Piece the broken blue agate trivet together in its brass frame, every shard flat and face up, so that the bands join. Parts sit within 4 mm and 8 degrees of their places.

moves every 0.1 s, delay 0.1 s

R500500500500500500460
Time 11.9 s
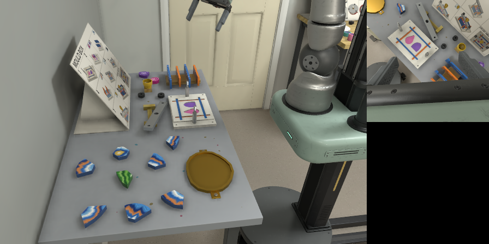C536 R517586520457578455417485554110e597503484

R498496494502499500460
R495490486505498501460
R491492473509496501479
R487499462512493501500
R484506454514492500500
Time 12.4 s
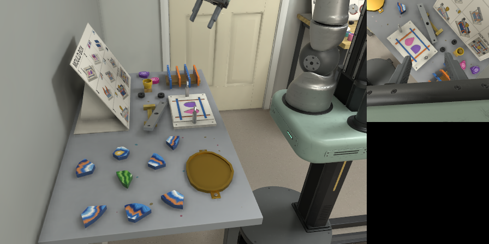C536 R514583511458582461415479548059e601502479

R483512451515491500500
R482516449515490500500
R482518448514490499500
R482521449513489498500
R482524449513489497500
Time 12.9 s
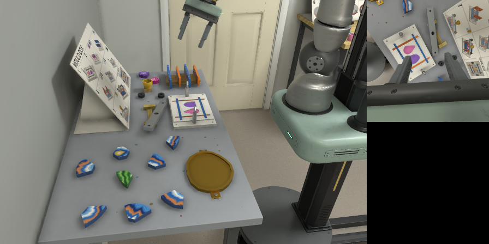C536 R505591483464591478408470525059e606502472

R482525449512489496500
R483526448511488496500
R482529449509488495500
R482531449508488494500
R482533449508488494500
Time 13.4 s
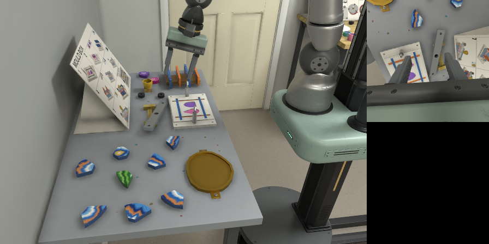C536 R495606455476597491403476497059e589503475

R483534450507488494500
R487526463504491495500
R494512484502496498500
hold
hold
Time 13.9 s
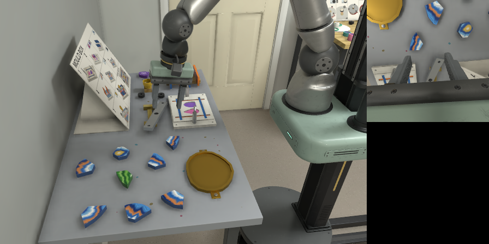C536 R489619436485599497403485480059e565511472

hold
hold
R498500494498498503500
R495503487497496506500
R492518479498494505500
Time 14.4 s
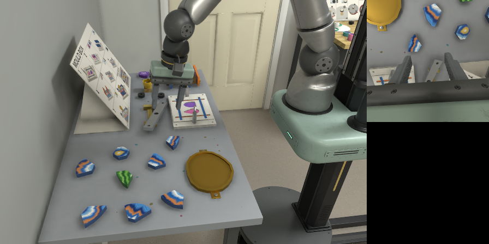C536 R488619434482598495404481478059e566511472

R490534472500492502500e468517492
R488545470503491494500
R490549472505492488500
R492545478505494487500
R495534486505495488500
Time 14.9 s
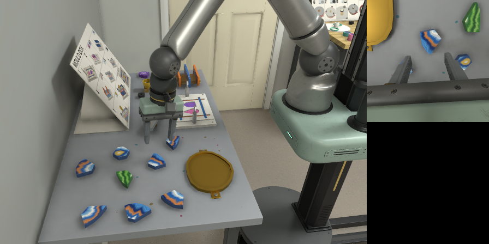C536 R483640420492600497407491464059e547523466

R498518493
R500506497
R501499501500500500500
R499500501
hold
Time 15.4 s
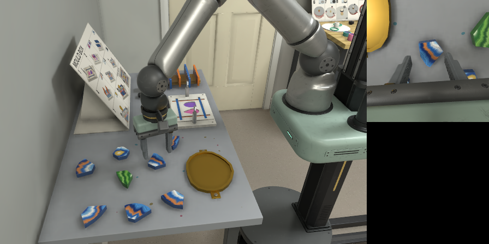C536 R482647417500600500408500461059e537532462

R500501500
R500507500
R499513500
R499515500
R499513500
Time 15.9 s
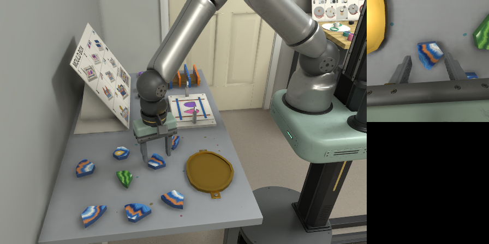C536 R482651417500600500408500461059e536534461

R500509500
R500504500
R500501500
hold
R499500500500500500483
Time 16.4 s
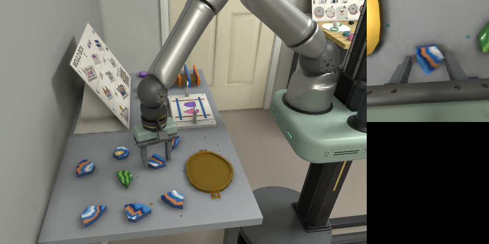C536 R482654417500600500408500461059e534536460

hold
R500500500
hold
R500500500500500500495
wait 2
R500499500500500500514
R500498500
R500494500
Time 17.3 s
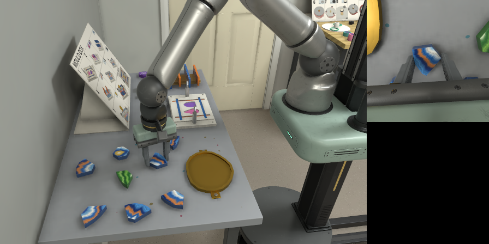C536 R481654417500600500408500461060e534536460

R500489500
R500485500
R500484500
R500489500
Re500500504
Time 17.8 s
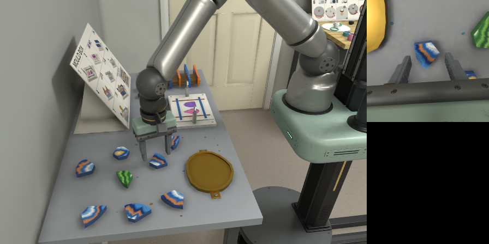C536 R481648417500600500408500461061e537533461

hold
R500501500
R501501499
R502507500
R503513501
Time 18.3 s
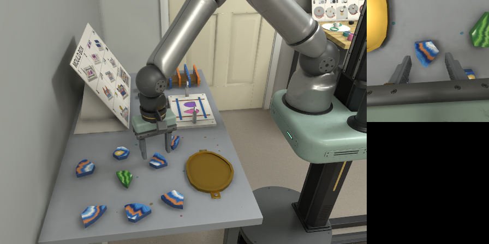C536 R481647417500600500408500461061e537533462

R503515501500499500500
R502514501
R501510501
R500505500
hold
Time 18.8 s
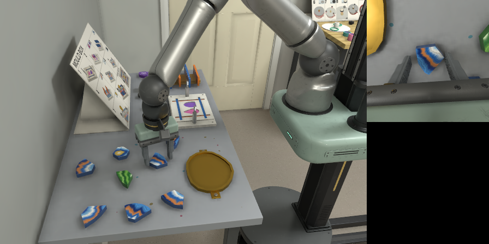C536 R483654417500600500408500460061e535535461

hold
R500500500500500500482
hold
hold
hold
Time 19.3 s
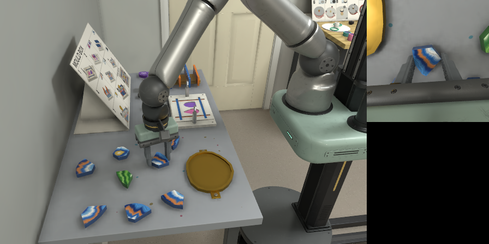C536 R483654417500600500408500460047e535536461

R501500500500500500495
hold
R500500500
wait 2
R500499500500500500514
R500498500
R500494500
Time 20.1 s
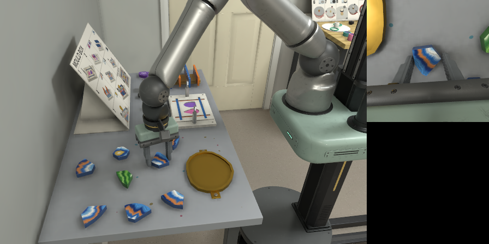C536 R483654417500600500408500460061e535535461

R500489500
R500485500
R500484500
R500489500
hold
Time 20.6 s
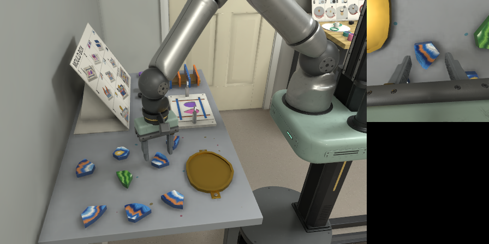C536 R483648417500600500408500460061e537532462

hold
hold
R501506498
R501511496500499500500
R501513496
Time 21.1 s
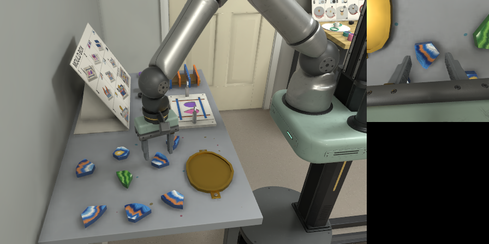C536 R483649417500600500408500460061e537532462

R501512498500499500500
R501508499
hold
R500501500
R500501500500500500482
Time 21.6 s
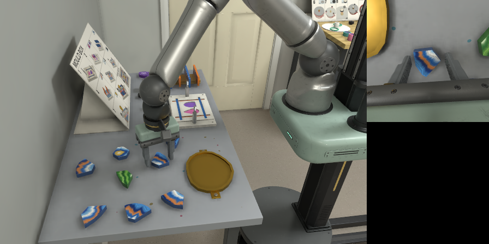C536 R483653416500600500409500459061e535535460

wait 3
R500500500500500500495
hold
hold
R500490500
R500480500500498500500e506491508
R503481498500490500500
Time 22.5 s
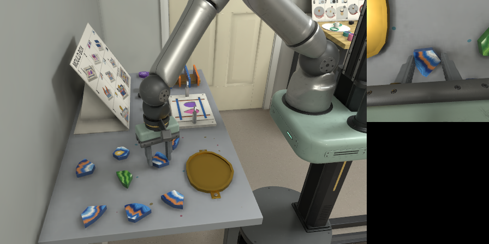C536 R483651416500600500409500459047e536534460

R506488497500480500500
R511492494500469500500
R514492493500459500500
R515494492500455500500
R515496491500455499500e498502512
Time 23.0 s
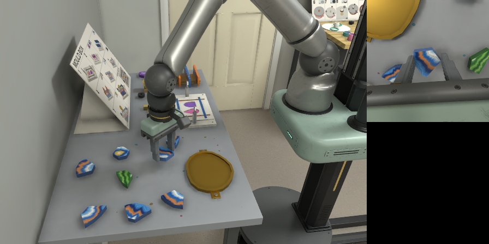C536 R488644414500600500438500422047e538531465

R515498492500455499500e496504512
R515499492500455500500e496503510
R515499491500455500500e496503509
R515501492500455500500e495505508
R515502492500455500500e495506508
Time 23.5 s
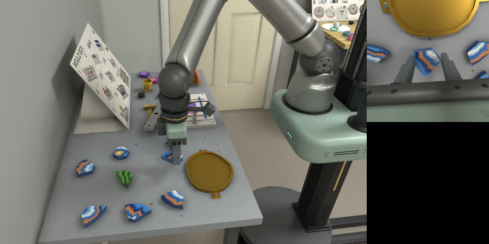C536 R496643409500600500520500402047e537532470

R515502492500455500500e494506508
R515502492500455500500e493507507
R515503492500455499500e492509506
R515504491500455500500e492511505
R515506492500456500500e491511505
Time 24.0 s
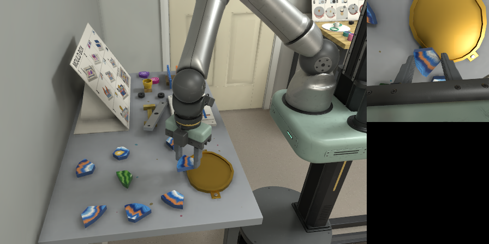C536 R505644404500600500588500452047e533536474

R514507493500459500500e491511504
R512508493500463500500e491512502
R509508495500472500500
R506508497500482500500
R503505498500491500500
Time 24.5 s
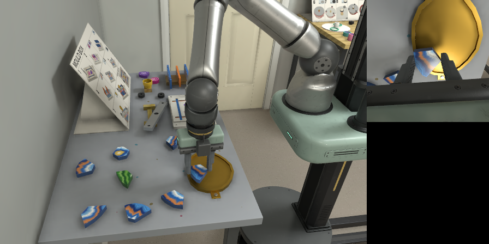C536 R511648401500600500597500523047e529542476

R501502499
hold
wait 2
R500501500
R500502501
R501503501
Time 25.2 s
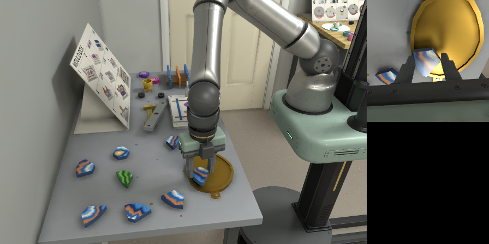C536 R512650400500600500595500530047e528543475

R500504500
R500505499
R499505500
R499503500
R500500500
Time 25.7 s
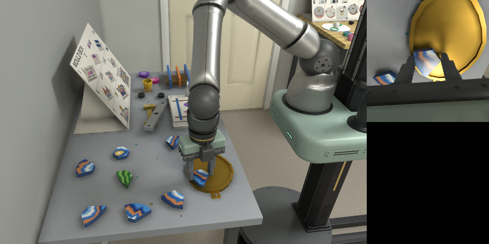C536 R512652400500600500595500530047e527544475

hold
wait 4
R500500500500500500510
R500500500500500500504
hold
R500499500
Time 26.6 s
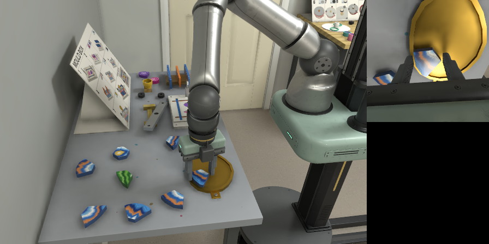C536 R512652400500600500595500530051e527544475

hold
R500496500
R500492500
R496488498498498501500
R491486494497495503500
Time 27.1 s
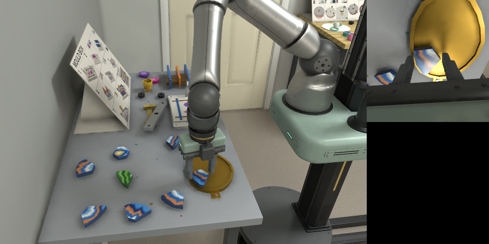C536 R512650400500600500595500530051e528543475

R482485488496489507500
R472485480494482510511
R464486475495476511500
R459490471498472510500e487519492
R456495468502471506500e480531484
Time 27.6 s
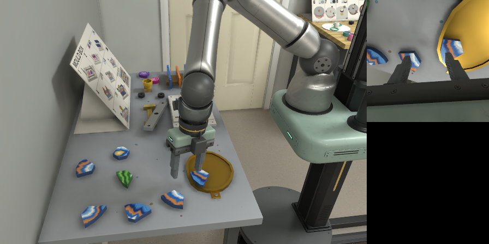C536 R500642392488599490583516554062e528543476

R455501468505471502500e479538474
R457505469507472498500e481543463
R462509472509475494500e486545454
R471512478508480492500e492542454
R480513485507486493500
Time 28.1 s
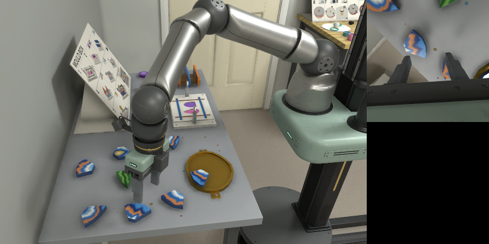C536 R477642375493600493543509590062e518564459

R489509492504492496500
hold
hold
R499500500
R499501500500500500500
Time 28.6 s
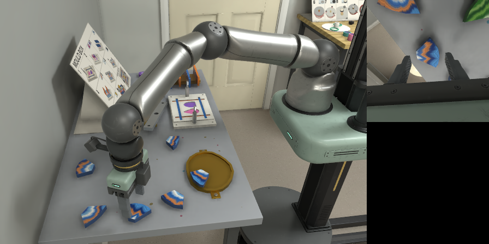C536 R471646371501600499530500595062e518574447

hold
hold
R500504500
R500511500
R500515500
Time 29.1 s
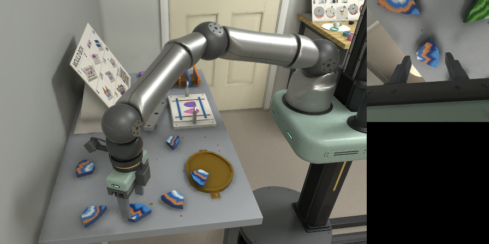C536 R471647371501600499530500595062e518574447

R500515500
R500511500
R500506500
R500502500
R500501500
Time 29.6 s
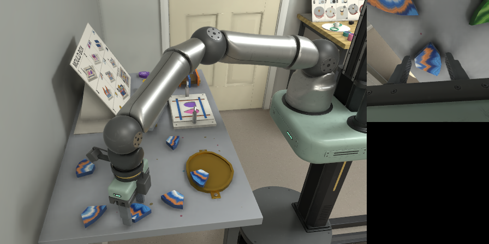C536 R471653371501600500530500595062e517577447

R500501500500500500482
R500500500
hold
hold
hold
R500500500500500500496
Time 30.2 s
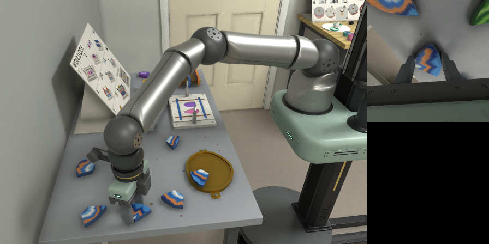C536 R471654371501600499530500595047e517577447

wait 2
R500490500
R501480501500502500500
R506480504500510500500
R513486507500519500500e500484513
R522489510500531500500e501479518
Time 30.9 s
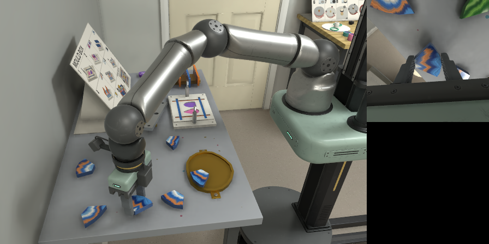C536 R473647372500600499541500591047e518573448

R528491513500540499500e504473520
R531493515501544499500e507471519
R531495515501545499500
R530497515500545499500
R530498515500545499500
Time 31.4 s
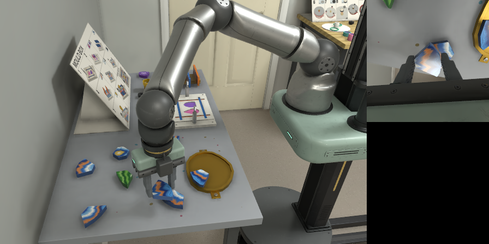C536 R489643379500600500593500537047e521558459

R530499515501545500500e515471508
R531500514501545500500e516473506
R531501514500545499500
R530501515500545499500
R530502515500545500500
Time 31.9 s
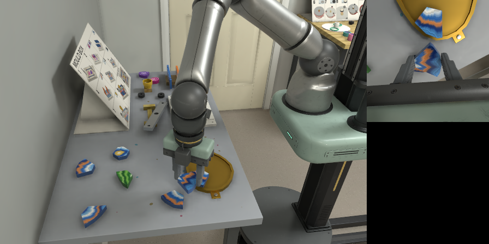C536 R505643388500600500588500453047e530542463

R530504514500544500500
R528506513500541499500e520480496
R524507512500537499500e516485496
R518508509500528500500e512490494
R513508505500518500500
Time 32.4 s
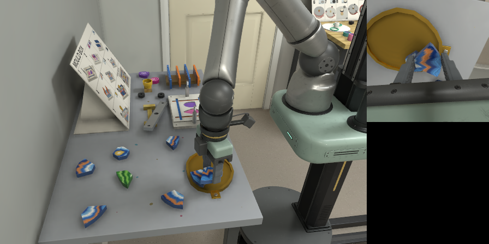C536 R520646395500600499531499405047e542529461

R506505503500509500500
hold
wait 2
R500501500
R500502500501500500500
R500503500
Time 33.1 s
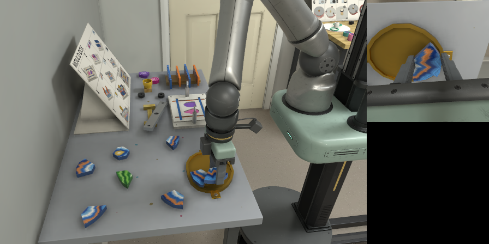C536 R523648396500600499519499402047e544527459

R500504500
R500506500
R501506500
R501505500
R500505500500501500500
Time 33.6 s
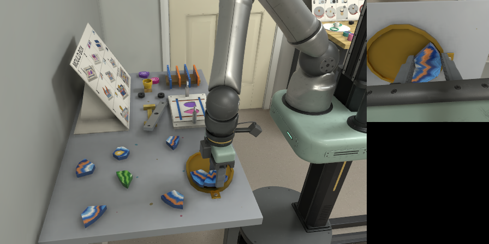C536 R523650396500600500519500402047e543528458

R499506499
R499504499
hold
hold
R500500500500500500510
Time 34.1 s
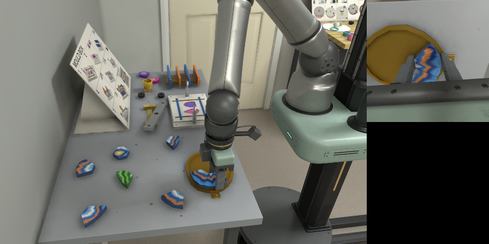C536 R523653396500600500518500402047e542529456

R500500500500500500504
hold
hold
R500499500
R500495500
R499490499499501500500
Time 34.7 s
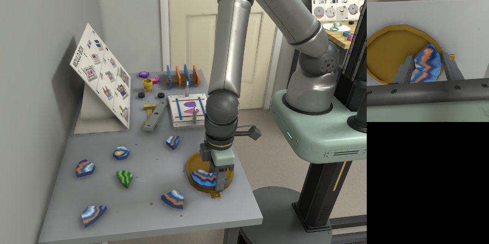C536 R523652396500600500518500402051e542529456

R494483496497506503500
R486479492495512507500
R474480485494522510500
R462484479494532512503
R457492475499538511500e504507466
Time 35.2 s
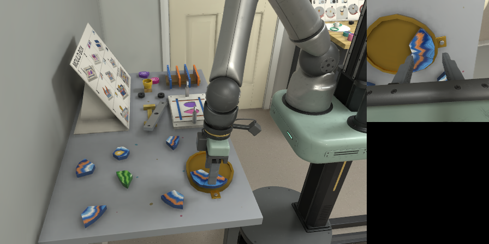C536 R516643392490599494499494400051e549523456

R457500475505538508500
R465510480509531504500
R477514487510521502503
R488510494506511502500
R496503498502504501500
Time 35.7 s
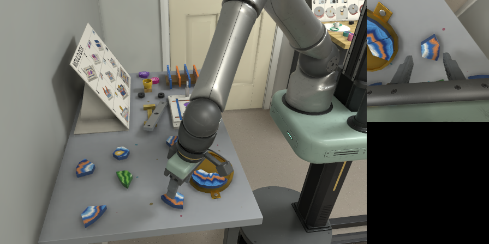C536 R497645381479597514443499418054e546534436

R500500501
hold
hold
hold
R500507500
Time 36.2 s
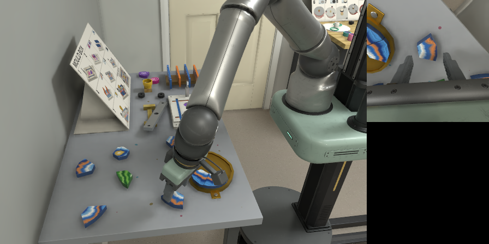C536 R496646381478596516440500420054e545536434

R500514500
R501516500
R501514500
R500510500
R500505500
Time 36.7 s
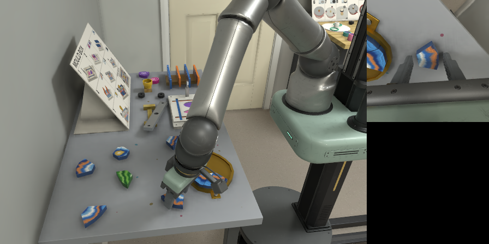C536 R496652381479596516440500420054e544538432

R500501500
hold
R500500500500500500480
hold
hold
